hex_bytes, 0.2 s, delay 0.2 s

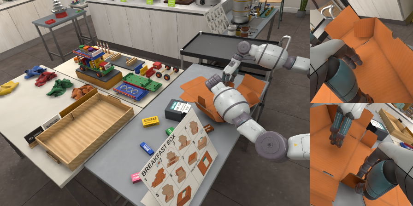R 414 898 1218, -4 100 -2, -86 -4 -51, 8, tips 22 42 153, 30 75 154, 6 65 155. L 347 920 1027, -5 100 8, -82 1 -57, 89, tips 21 -3 153, 30 -113 154, 6 -113 155. Base. Camera 959, -7 64 77, 99 11 0

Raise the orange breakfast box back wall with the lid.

7E17F57FE8008037B9F508008008008007CE8028008008007F87DC7FC7FA7FF7C7405800800800800800800800800800800800800
